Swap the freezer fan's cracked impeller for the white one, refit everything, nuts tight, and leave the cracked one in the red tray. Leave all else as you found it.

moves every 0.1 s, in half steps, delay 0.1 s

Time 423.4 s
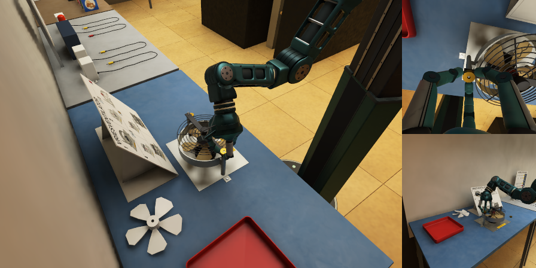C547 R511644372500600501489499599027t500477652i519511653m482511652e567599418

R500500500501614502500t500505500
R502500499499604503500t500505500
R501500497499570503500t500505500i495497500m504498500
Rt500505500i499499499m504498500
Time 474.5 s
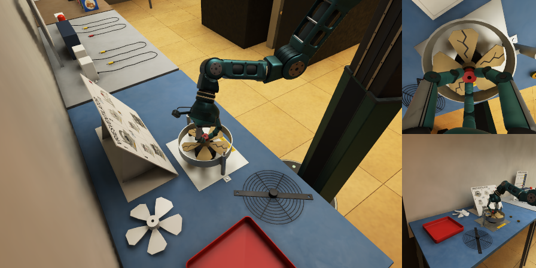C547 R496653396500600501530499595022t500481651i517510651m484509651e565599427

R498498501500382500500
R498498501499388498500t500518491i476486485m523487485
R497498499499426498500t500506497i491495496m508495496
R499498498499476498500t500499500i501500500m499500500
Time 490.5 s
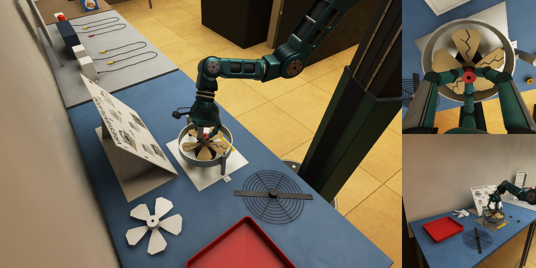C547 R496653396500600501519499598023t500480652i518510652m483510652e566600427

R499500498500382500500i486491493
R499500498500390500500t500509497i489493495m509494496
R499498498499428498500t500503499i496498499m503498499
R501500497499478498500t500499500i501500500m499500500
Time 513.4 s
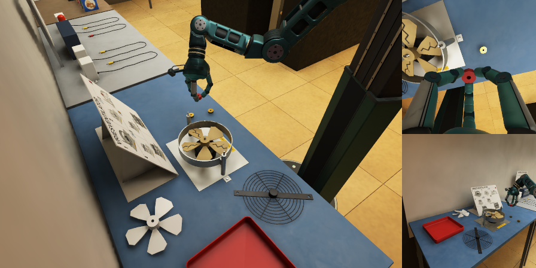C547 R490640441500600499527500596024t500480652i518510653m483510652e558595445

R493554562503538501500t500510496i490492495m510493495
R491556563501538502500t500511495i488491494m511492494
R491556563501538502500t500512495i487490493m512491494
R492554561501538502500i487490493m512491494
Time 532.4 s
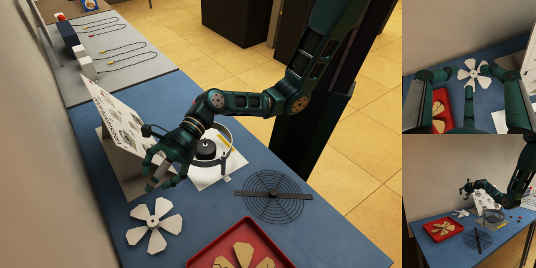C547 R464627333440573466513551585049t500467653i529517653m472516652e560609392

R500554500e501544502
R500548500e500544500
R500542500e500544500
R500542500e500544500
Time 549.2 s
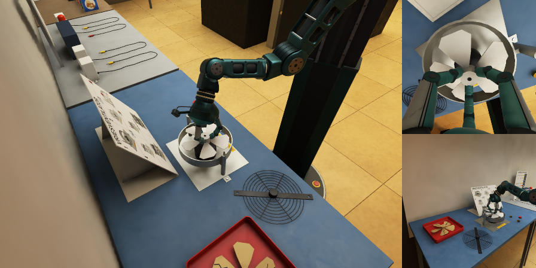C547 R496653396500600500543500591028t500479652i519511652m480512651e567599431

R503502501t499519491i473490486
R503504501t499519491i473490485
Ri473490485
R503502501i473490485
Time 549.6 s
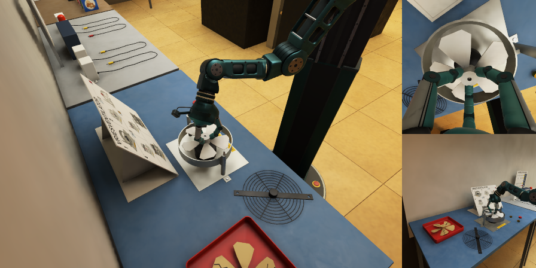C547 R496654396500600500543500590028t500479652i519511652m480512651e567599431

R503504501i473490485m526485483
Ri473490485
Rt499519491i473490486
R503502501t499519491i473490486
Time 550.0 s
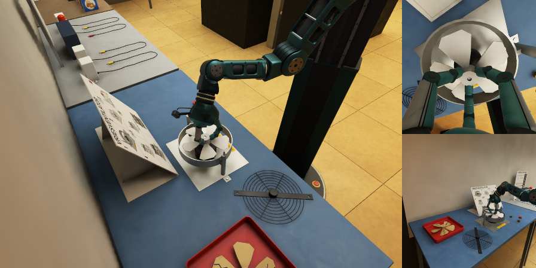C547 R496654396500600500543500590028t500479652i519511652m480512651e567599431

R503504501t499519491i473490486
Rt499519491i473490486
R503502501t499519491i473490486
R503504501t499519491i473490486
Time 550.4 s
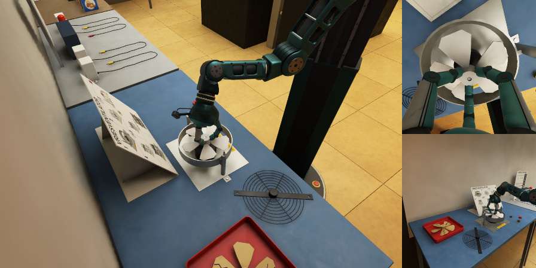C547 R496655396500600500543500590028t500479652i519511652m480512651e567599431

Rt499519491i473490486
Rt499519491i473491486
R503502501t499519491i473491486
R503504501t499519491i473491486
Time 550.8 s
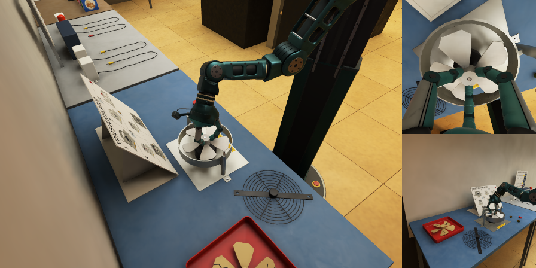C547 R496655396500600500543500591028t500479652i519511652m480512651e567599431

Rt499519491i473491486
R503502501t499519491i473491486m527485483
R503504501t499519491i473491486
Rt499519491i473491486
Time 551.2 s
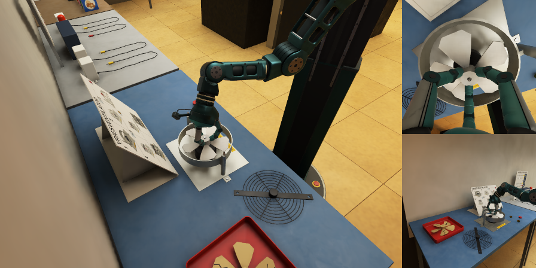C547 R496656396500600500542500591028t500479652i519511652m480512651e567599431

Ri473491485
R503502501t499519491i473491486
R503504501t499519491i473491486
Rt499519491i473491486
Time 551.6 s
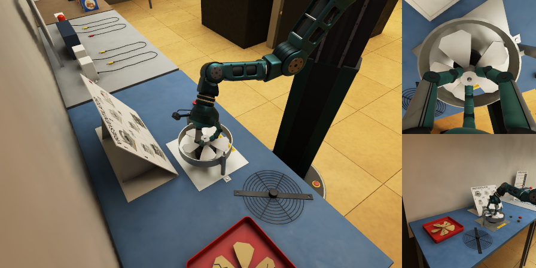C547 R496656396500600500543500591028t500479652i519511652m480512651e567599431

R503502501t499519491i473491486
R503504501t499519491i473491486
Rt499519491i473491486
Rt499519491i473491486
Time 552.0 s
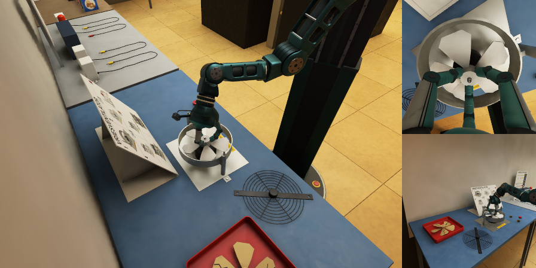C547 R496657396500600500543500590028t500479652i519511652m480512651e567599431

R503502501t499519491i473491486
R503504501t499519491i473491486
Rt499519491i473491486
R503504501t499519491i473491486
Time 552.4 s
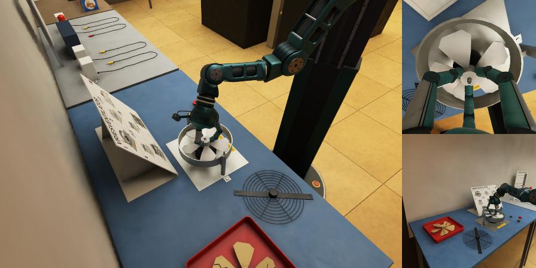C547 R496657396500600500543500590027t500479652i519511652m480512651e567599431

Rt499519491i473491486
Rt499519491i473491486
Rt499519491i473491486
Rt499519491i473491486
R503502501t499519491i473491486
Rt499519491i473491486
R503500503t499519491i473491486
R504498498t499519491i473491486
R504500498t499519491i473491486
R502502499t499519491i473491486
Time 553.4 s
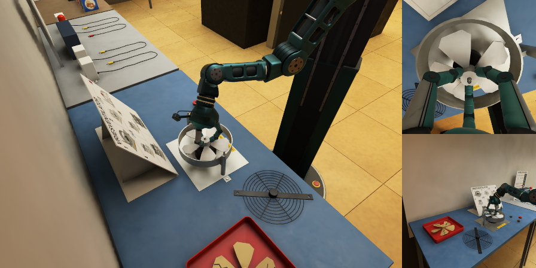C547 R496657396500600500543500590028t500479652i519511652m480512651e567599431

R502504499t499519491i473491486
R502506499t499519491i473491486
Rt499519491i473491486
R503504497t499518491i473491486
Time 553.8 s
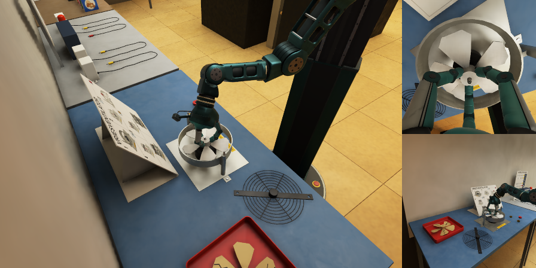C547 R496658396500600500543500590027t500479652i519511652m480512651e566599431

R501502497t499518491i473491486
R499502498t499518491i473491486
Rt499518491i473491485
R500498500t499518491i473491485
R498500501t499518491i473491485m526485483
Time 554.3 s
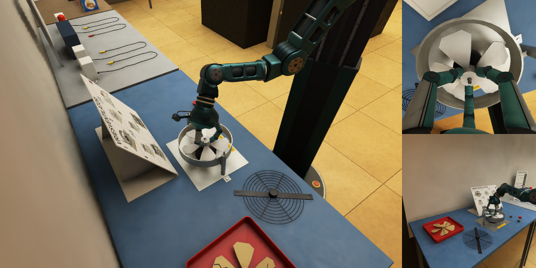C547 R496658396500600500543500590027t500479652i519511652m480512651e566599430

R498498501t499518491i473491486
R499496503t499518491i473491486
R499500503t499518491i473491486
R499504503t499518491i473491486
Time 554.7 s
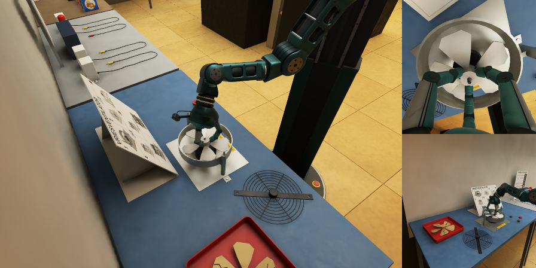C547 R495657396500600500543500591027t500479652i519511652m480512651e566599431

R501504502t499518491i473491486
R501506502t499518491i473491486
R499506503t499518491i473491486
Rt499518491i473491486
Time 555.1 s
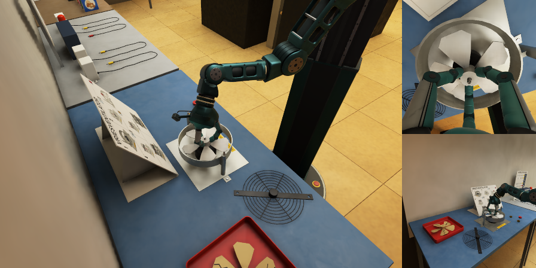C547 R495658396500600500542500591027t500479652i519511652m480512651e566599431

R502504504t499518491i474491486
R502502505t499518491i474491486
R501502502t499518491i474491486
R501504502t499519491i474491486
Rt499518491i474491486
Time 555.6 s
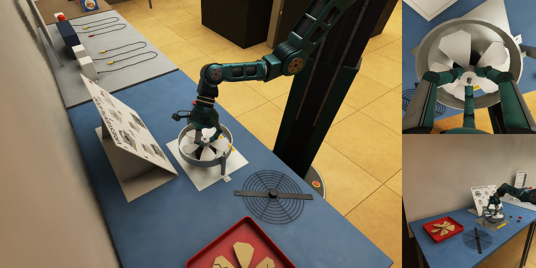C547 R495658396500600500543500591027t500479652i519511652m480512651e566599431

R501506502t499518491i474491486
Rt499518491i474491486
R503504503t499518491i474492486
R504502500t499518491i474492486
R503504501t499518491i474492486
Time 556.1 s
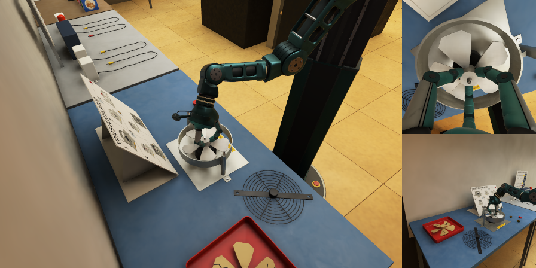C547 R495658396500600500543500591027t500479652i519511652m480512651e566599431

Rt499518491i473491486
R503506501t499518491i473492486
Rt499518491i474492486
Rt499518491i474492486
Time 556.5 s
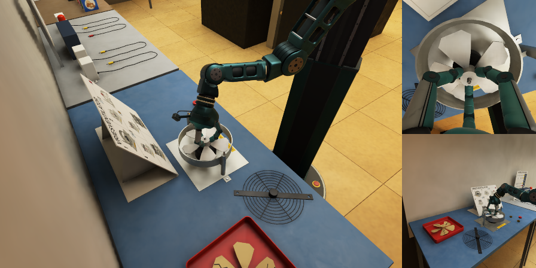C547 R495658396500600500543500590027t500479652i519511652m480512651e566599431

R505504498t499518491i474492486
Rt499518491i474492486
R508502499t499518491i473492486
R507500497t499518492i473492486
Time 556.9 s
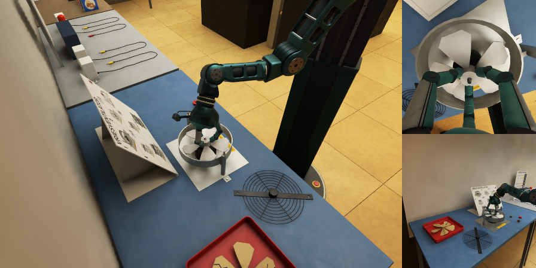C547 R496658396500600500543500590027t500479652i519511652m480512651e567599431

R505500496t499518492i473492486m527485483
R503502497499500498500t499518491i473491486
R504504498t499518491i473492486m526485484
R504506498t499518491i473492486
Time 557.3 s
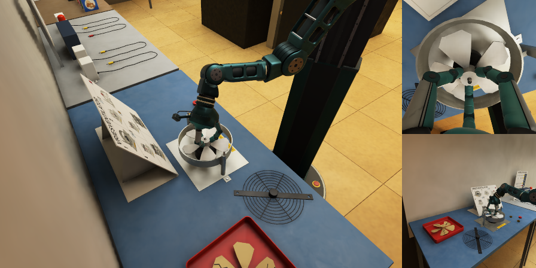C547 R496658396500600500543500590028t500479652i519511652m480512651e567599431

R501506497t499518491i473492486
R501508497t499518491i473492486
R503506497t499518492i473492486
R502504495t499518492i473492486
R500504496t499518492i473492486
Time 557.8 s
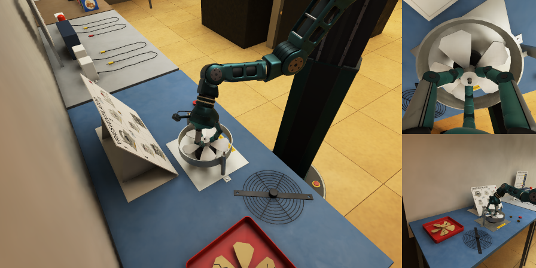C547 R496658396500600500543500590027t500479652i519511652m480512651e566599431

R501504497t499518492i473492486
Rt499518491i473492486
Rt499518491i473492486
R501506497t499518491i473492486
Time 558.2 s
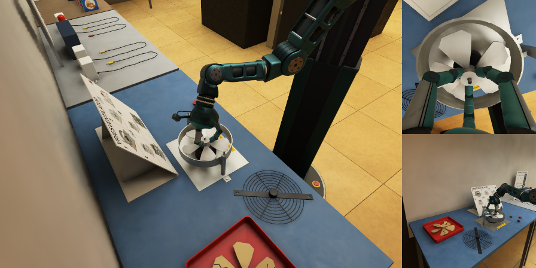C547 R495658396500600500543500590027t500479652i519511652m480512651e566599431

R501504497t499518491i473492486
R498502496t499518492i473492486
Rt499518492i473492486
R498500496t499518492i473492486
R497498499t499518492i473492486
R497500499t499518491i473492486
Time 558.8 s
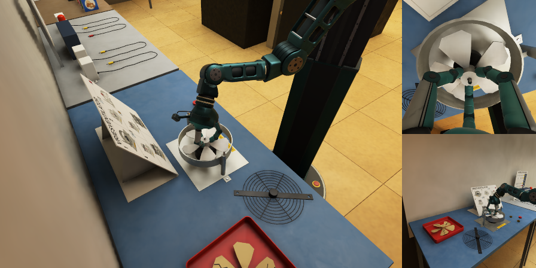C547 R495658396500600500543500590027t500479652i519511652m480512651e566599430

R499502498t499518491i473492486
R499504498t499518491i473492486
R499506498t499518491i473492486
Rt499518491i473492486
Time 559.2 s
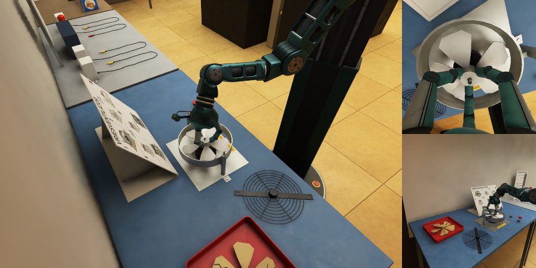C547 R495658396500600500543500590027t500479652i519511652m480512651e566599430

R497506499t499518491i473492486
R496504502t499518491i473492486
R498502501t499517491i473492486
Rt499518491i473492486
R500504500t499518491i473492486
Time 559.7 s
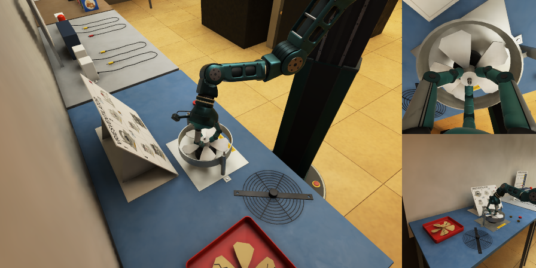C547 R495658396500600500543500590027t500479652i519511652m480512651e566599431

R500506500t499517492i473492486
Rt499517492i473492486
Rt499517492i473492487
R499506503t499518492i473492487
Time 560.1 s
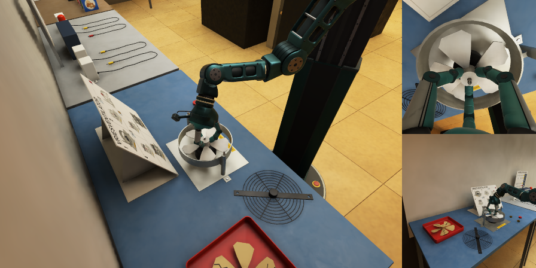C547 R495658396500600500543500590027t500479652i519511652m480512651e566599431

R500504504t499517492i473492487
R501502506t499518492i473492487
R501500506t499518491i473492486
R501500508t499518491i474493486
R500502504t499518491i474493486
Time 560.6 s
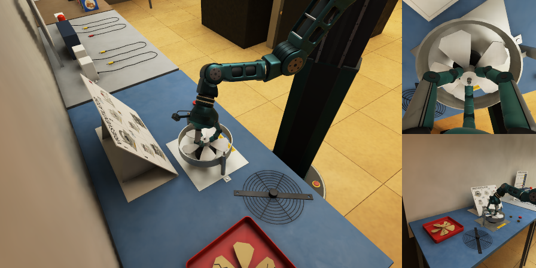C547 R495658396500600500543500591028t500479652i519511652m480512651e566599431

R499504503t499518491i474493486
R501506502t499518492i474493487
Rt499518492i474493487
R501508502t499518492i474493487
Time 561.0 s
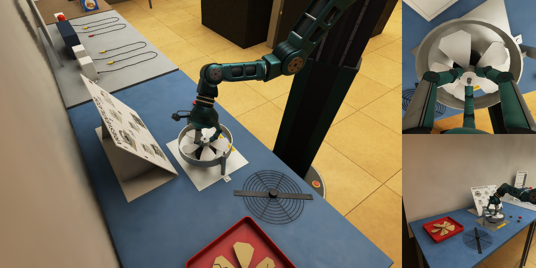C547 R495658396500600500543500590027t500479652i519511652m480512651e566599431

Rt499518492i474493487
R502504505t499518492i474493487
R505504506t499518492i474493487
R505502506t499518491i474493486m526485483
R505500506t499518491i474493486
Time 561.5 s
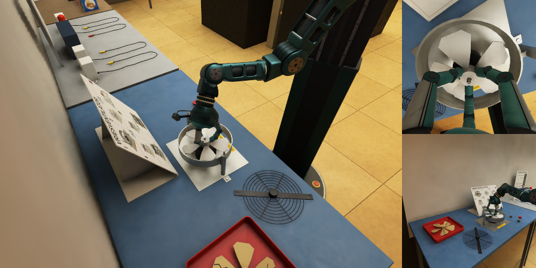C547 R495658396500600500543501590028t500479652i519511652m480512651e566599431

R503502503t499518491i474493487m527484483
R503504503t499518492i474493487
R503506503t499518492i474493487m526485484
Rt499518492i474493487
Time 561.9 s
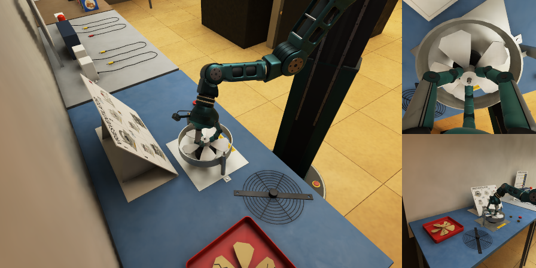C547 R495658396500600500543500590027t500479652i519511652m480512651e567599431

R503508501t499518492i474493487
R503506503t499518491i474493486m526485483
R505504502t499518492i474493487
R505504502t499518491i474493487
R504504500t499518492i474493487
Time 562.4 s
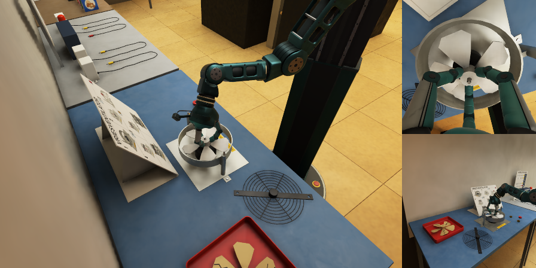C547 R495658396500600500543500590027t500479652i519511652m480512651e567599431

R504506500t499518492i474493487m526485484
Rt499518492i474493487
R504508500t499518492i474493487
R506506499t499518492i474493487
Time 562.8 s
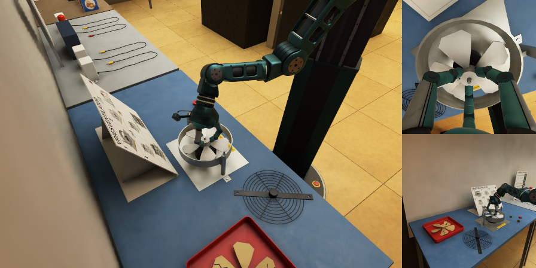C547 R495658396499600500543500590027t500479652i519511652m480512651e567599431

R506504499t499518492i474493487
R504504500t499518491i474493487m526485483
Rt499518491i474493486
R502506499t499518492i474493487m526485484
R502508499t499518492i474493487
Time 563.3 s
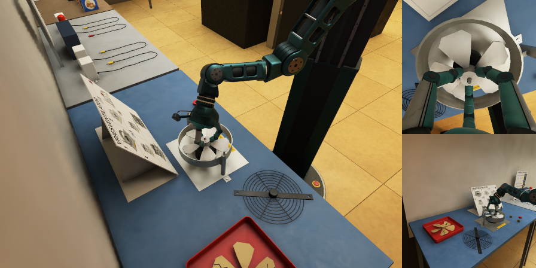C547 R496658396500600500543500590027t500479652i519511652m480512651e567599431

R504508500t499518492i474493487
R505504498t499518492i474493487
R507504497t499518492i474493487
R509504496t499518491i474493486m526485483
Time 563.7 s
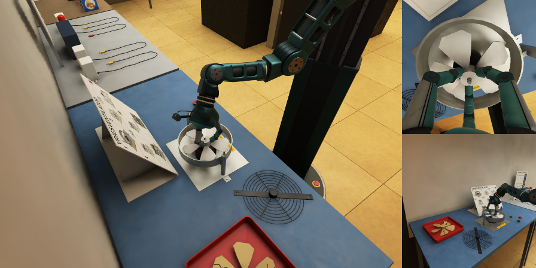C547 R496658396499600500543500590028t500479652i519511652m480512651e567599431

R508502494t499518492i474493487
R505502496t499518492i473493487m527484483
R504504498t499518492i473493487
Rt499518492i473493487m526485484
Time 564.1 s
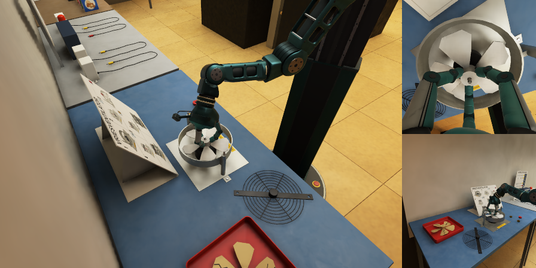C547 R496658396500600500543500590028t500479652i519511652m480511651e567599431

R504506498t499518491i473493487
Rt499518492i473493487
R503504497t499518492i473493487
Rt499518492i473493487
Rt499518492i473493487
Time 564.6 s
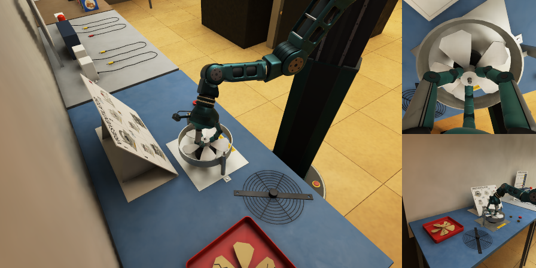C547 R496658396500600500543500590028t500479652i519511652m480512651e567599431

Rt499518492i473493487
R504504498t499518492i473493487
R502506499t499518491i473493487
Rt499518491i473493487
R503502497t499518491i473493487
R501502493t499518492i473493487
Rt499518492i473493487
R499500494t499517492i473493487
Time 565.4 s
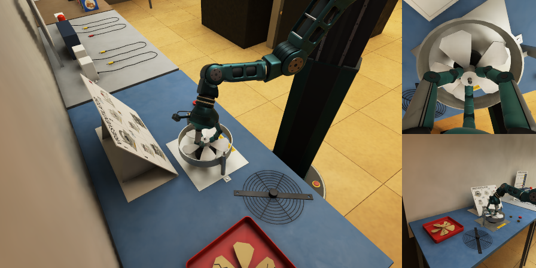C547 R495658396500600500543500590027t500479652i519511652m480512651e566599430

R501500497t499517492i473493487
Rt499517492i473493487
R501502497t499518492i473493487
R501504497t499518492i473493487
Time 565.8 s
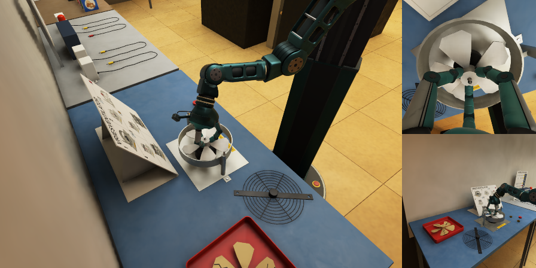C547 R495658396500600500543500590028t500479652i519511652m480512651e566599430

R502506499t499517492i473493487
R501506497t499517491i473493486
R498504496t499518491i473493486
R496502495t499518492i473493487
